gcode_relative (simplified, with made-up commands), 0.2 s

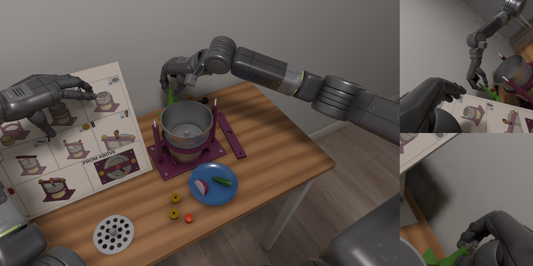R 677 53 137, 22 12 -97, 83 49 25, 7, tips 15 35 124, 24 58 125, 6 56 125, -10 40 59, -21 40 54. L 563 334 259, 32 -39 -87, -18 87 -45, 96, tips 15 12 123, 21 -106 124, 4 -106 125, -13 -107 122, -28 -104 102. Base. Camera 73 301 666, 57 -34 -75, -48 -87 2

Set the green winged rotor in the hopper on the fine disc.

T1 G91 G1 X-9.7 Y1.7 Z33.8 A0.0 B0.0 C0.0 S0.0
T1 M100 (middle) -0.3 -0.9 0.2
T1 M100 (ring) 0.1 0.9 -1.7
T1 M100 (little) -0.2 0.6 -1.2
